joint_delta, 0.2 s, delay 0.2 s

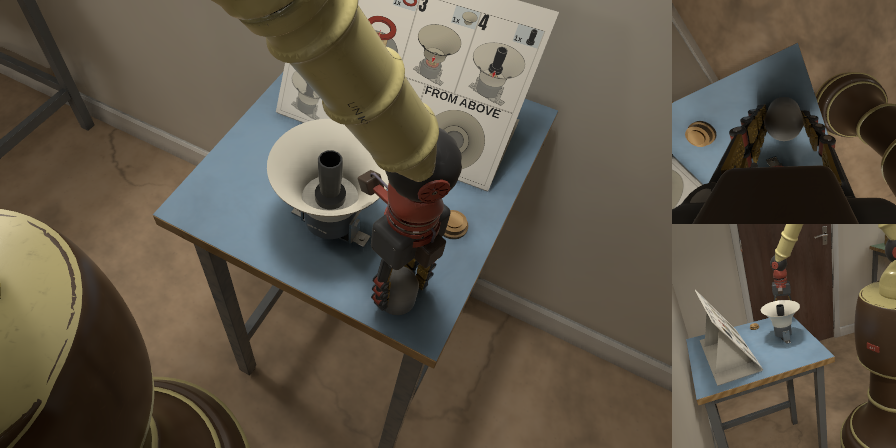R joints 67 24 41 85 0 30 62, 247 -519 41, 0 0 -100, -77 64 -1, 56. Torso joints 263. Camera -170 -491 795, 56 9 -83, 17 -99 1

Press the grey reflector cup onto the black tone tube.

R499440477529499553443476
